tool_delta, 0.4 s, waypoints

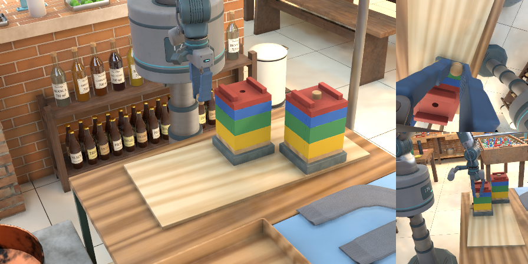R -31 667 1302, 0 100 0, -42 0 91, 24. Camera 879, -3 52 85, 100 5 0

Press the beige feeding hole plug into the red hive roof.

R435483442499500500477
